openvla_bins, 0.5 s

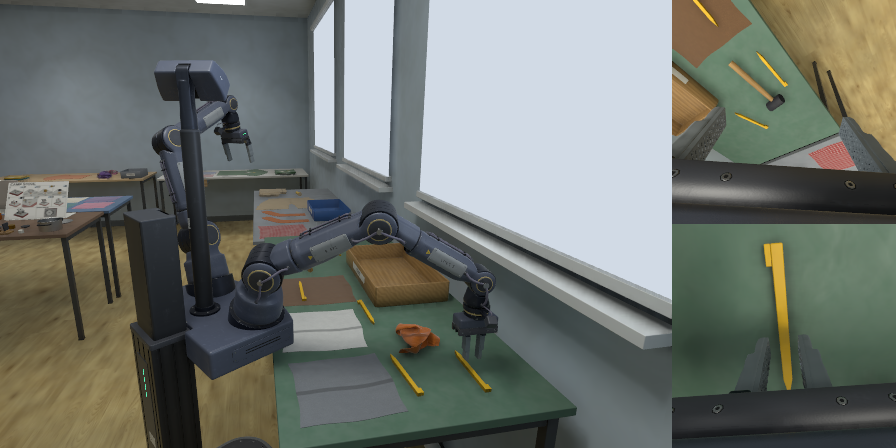R 377 361 1128, 0 97 25, -98 5 -18, 26. L -397 -271 1688, 14 87 47, -87 -12 48, 110. Base. Camera 688, 0 -97 -25

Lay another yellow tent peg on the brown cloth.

129 157 137 128 128 128 61 128 128 128 128 128 128 255 128 128 128
